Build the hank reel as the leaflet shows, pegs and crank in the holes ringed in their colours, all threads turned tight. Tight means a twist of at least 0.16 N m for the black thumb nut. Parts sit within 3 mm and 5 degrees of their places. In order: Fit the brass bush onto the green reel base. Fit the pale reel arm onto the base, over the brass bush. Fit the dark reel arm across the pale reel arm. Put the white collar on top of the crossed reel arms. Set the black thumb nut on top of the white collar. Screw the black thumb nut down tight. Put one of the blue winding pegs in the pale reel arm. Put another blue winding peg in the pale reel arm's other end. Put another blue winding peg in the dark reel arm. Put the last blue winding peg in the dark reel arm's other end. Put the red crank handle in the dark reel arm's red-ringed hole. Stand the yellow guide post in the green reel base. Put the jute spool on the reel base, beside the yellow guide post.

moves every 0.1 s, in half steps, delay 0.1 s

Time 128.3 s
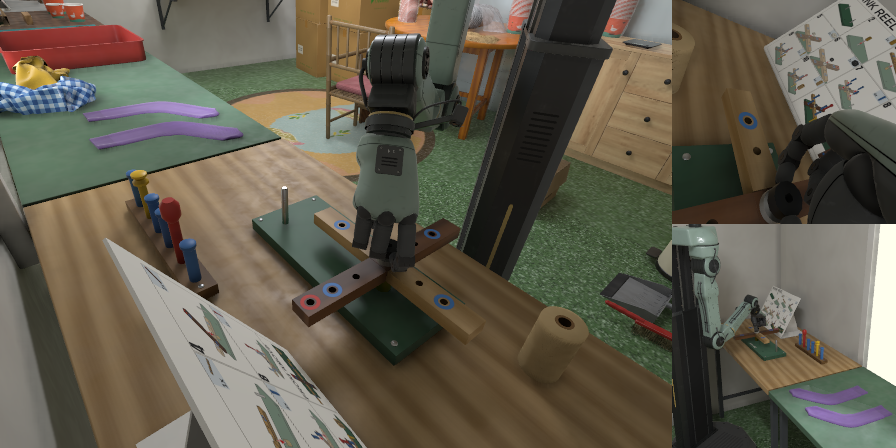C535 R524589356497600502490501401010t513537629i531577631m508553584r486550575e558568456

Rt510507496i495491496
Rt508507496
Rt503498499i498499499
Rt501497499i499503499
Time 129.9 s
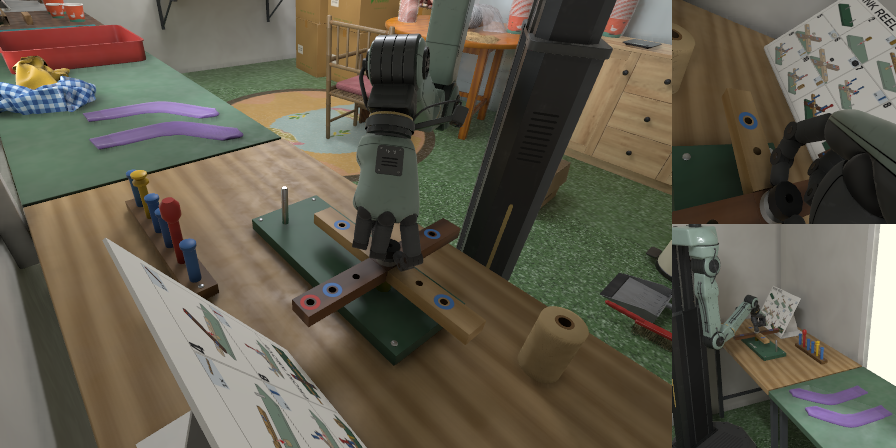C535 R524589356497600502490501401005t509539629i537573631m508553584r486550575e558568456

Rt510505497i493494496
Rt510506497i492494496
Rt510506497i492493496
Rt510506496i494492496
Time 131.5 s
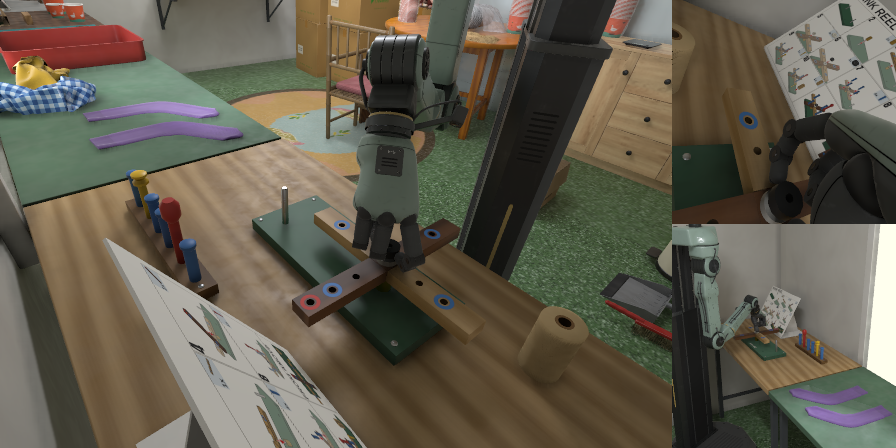C535 R524589356497600502490502401007t506538628i539574630m508553584r486550575e558568456

Rt508506499i495492497
Ri495493497
Rt509505497i494494496
Rt509505497i493494496
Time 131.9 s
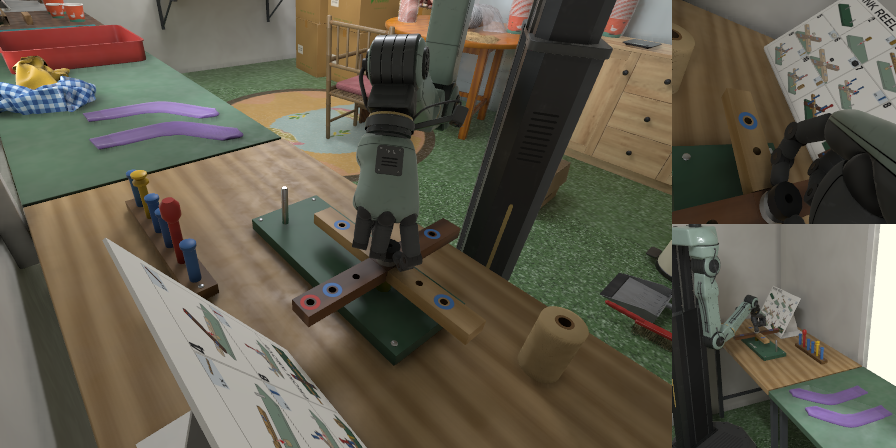C535 R524589356497600502490501401006t509538629i537574631m508553584r486550575e558568456

Rt510506497i493494496
Rt510506497i493493496
Rt510506497i494492496
Rt509507496i495491496
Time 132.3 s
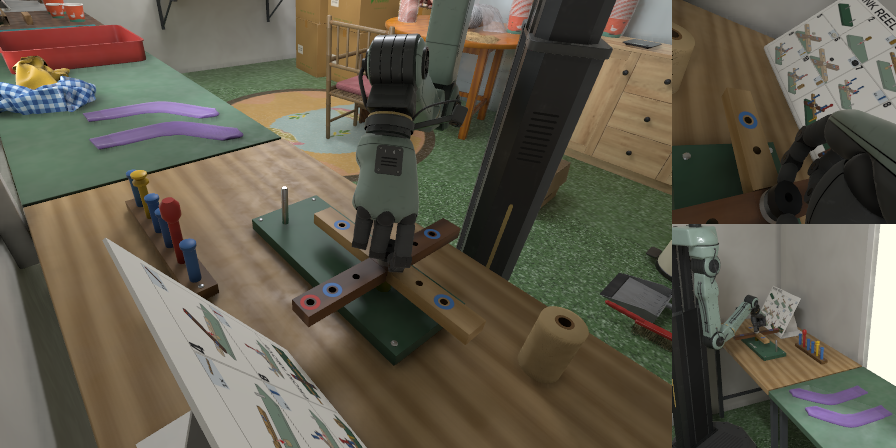C535 R524589356497600502490501401011t517536630i529578632m508553584r486550575e558568456

Rt507507496
Rt502498499i497500499
Rt501497499i499503499
Rt500497499i501504499
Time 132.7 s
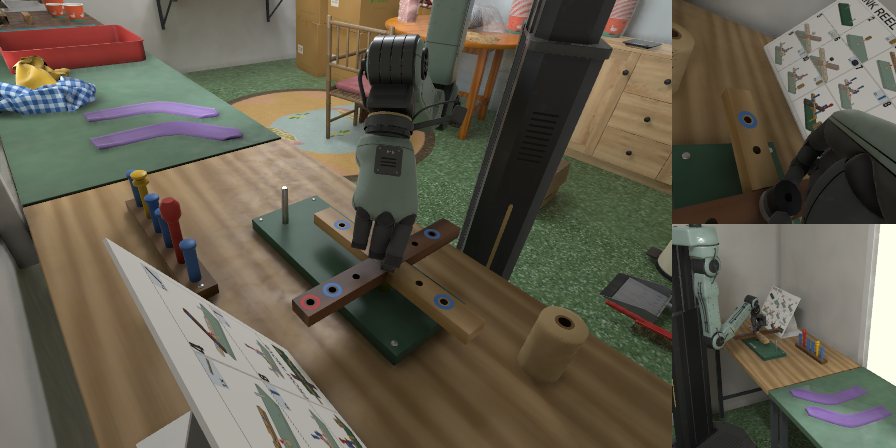C535 R524589356497600502490501401014t522533629i523579631m508553584r486550575e558568456

Rt495498500i505502500
Rt489500500i511499500
Rt485503500i514495500
Rt487505500i511494500
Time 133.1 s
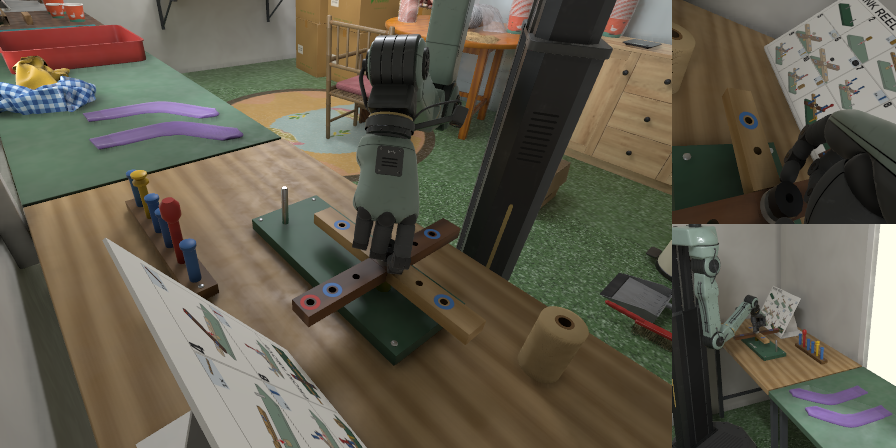C535 R524589356497600502490502401017t515531629i532581631m508553584r486550575e558568456

Rt494506500i504493499
Rt502509499i498491498
Rt507511498i495490497
Rt508508499i494492498
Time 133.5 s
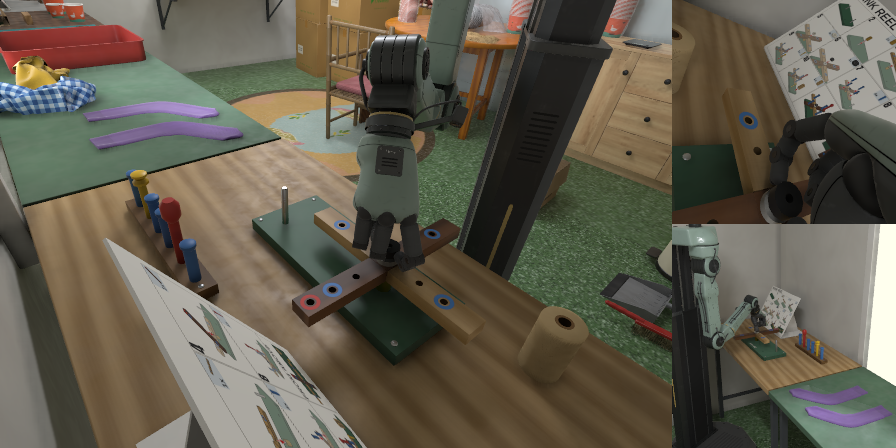C535 R524589356497600502490502401006t507539628i538573630m508553584r486550575e558568456

Rt507506498i494493497
Rt508505498
Rt509505497i494493496
Rt510505497i493494496
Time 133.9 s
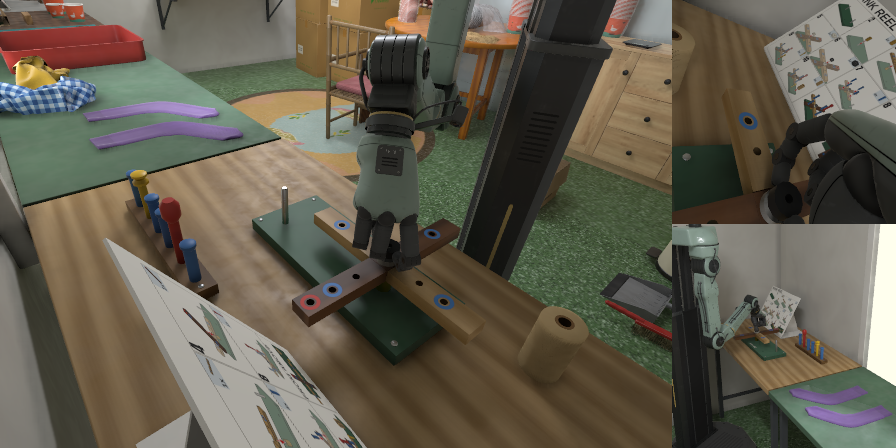C535 R524589356497600502490501401007t509538629i536574631m508553584r486550575e558568456

Rt511506497i493494496
Rt511506497i493493496
Rt511506497i494492496
Rt510507496
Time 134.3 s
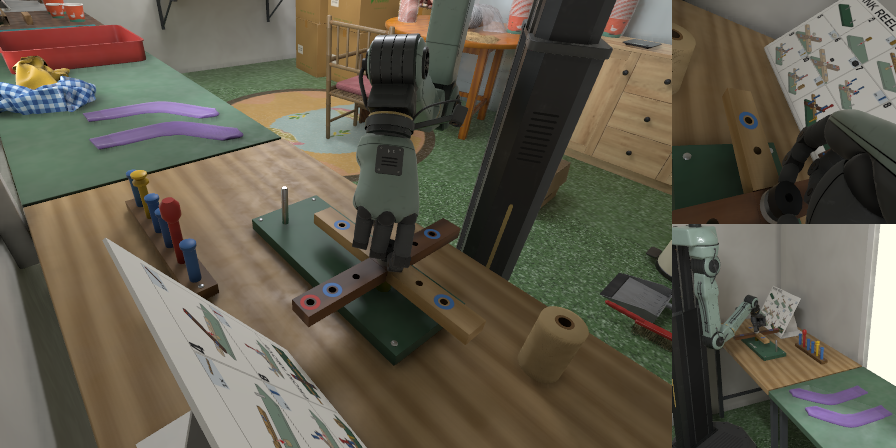C535 R524589356497600502490501401011t516535630i526578631m508553584r486550575e558568456

Rt507507496
Rt505503498i499496498
Rt505498499i499502499
Rt505496500i500504500
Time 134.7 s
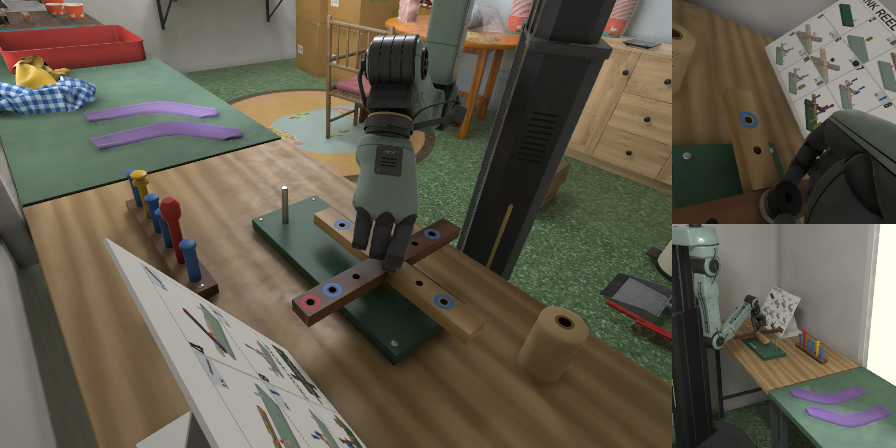C535 R524589356497600502490502400013t518534629i524579631m508553584r486550575e558568456

Ri500503500
hold
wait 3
Rt499499500i499501500m500499505r500499503
Rm500499506r500498505
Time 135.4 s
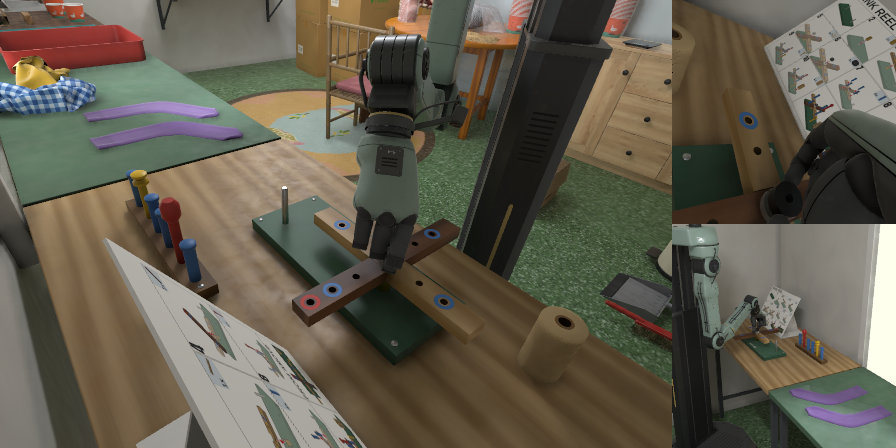C535 R524589356497600502490502401018t523530629i524582631m508553584r486550575e558568456

Rt499502500i499498500
Rt500505500i501495500
Ri501495500
Rt500502500i501495500
